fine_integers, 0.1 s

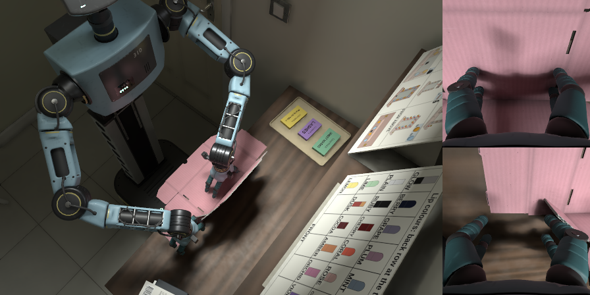R 504 -211 887, -1 6 -100, -1 100 6, 89, tips 19 -53 131, 19 52 131, -19 53 131, -19 -53 131. L 445 36 854, 0 0 -100, 0 100 0, 112, tips 19 66 130, 19 -67 131, -19 -66 131, -19 66 131. Base. Camera 804 -363 2151, -31 35 -89, 76 65 -1
50446,-21128,88682,96,-31262,-978,8866,1858,-5275,13113,1857,5211,13100,-1857,5261,13081,-1857,-5278,13114,44481,3603,85415,-19,31408,-17,11170,1861,6629,13045,1857,-6658,13076,-1857,-6647,13095,-1857,6648,13077,0,0,0

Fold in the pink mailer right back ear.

47899,-18806,88918,110,-31510,-1135,8954,1858,-5284,13111,1857,5291,13083,-1857,5324,13058,-1857,-5313,13108,44464,3739,84655,-22,31426,79,10185,1817,6364,13206,1857,-6158,13276,-1857,-6346,13287,-1857,6254,13232,-10,0,0
